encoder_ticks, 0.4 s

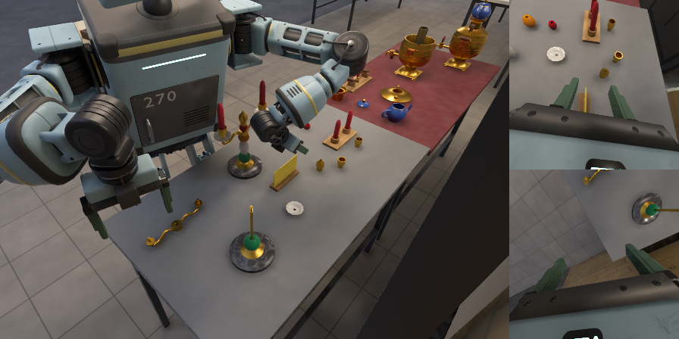R joints 106 40 -68 97 -90 110 -124, 499 -224 1097, -1 0 -100, 0 100 0, 110. L joints 111 40 -129 132 77 -105 16, 278 328 896, -11 70 -70, 99 15 0, 56. Torso joints 467. Base. Camera 932 -219 1565, -64 37 -68, 50 87 0
3249,2505,1270,3147,1025,3302,638,110,3316,2500,578,3554,2923,848,2225,56,467,0,0,2048

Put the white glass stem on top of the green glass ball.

3249,2505,1270,3147,1025,3302,638,110,3324,2642,570,3535,2957,873,2258,56,467,0,0,2048
